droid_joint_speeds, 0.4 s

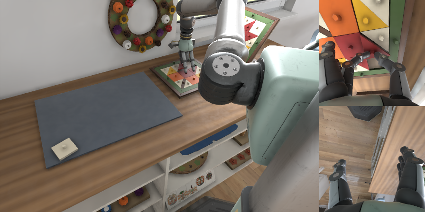R joints 144 31 -115 120 -72 42 113, 424 -139 247, -1 -1 -100, 47 88 -1, 126, tips 0 -75 145, 23 74 147, 0 74 147, -23 74 147. L joints 111 -5 128 69 63 31 57, 638 394 51, 1 -2 -100, 85 53 0, 8, tips 0 15 145, 23 -88 140, 0 -11 146, -23 -91 139. Torso joints 676. Base. Camera -406 294 646, 73 16 -67, 24 -97 3

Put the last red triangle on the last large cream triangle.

[0.00, 0.00, 0.00, 0.00, 0.00, 0.00, 0.00, 0.00, 0.000, 0.000, 0.000, 0.000, 0.000, 0.000, 0.000, 0.000, 0.000, 0.000, 0.000, 0.000, -0.08, -0.02, -0.06, -0.01, 0.04, -0.09, 0.03, 1.00, 0.000, 0.003, 0.002, 0.000, 0.000, 0.000, 0.000, -0.008, 0.002, 0.000, 0.000, 0.000, -0.001, 0.000, 0.000, 0.000]
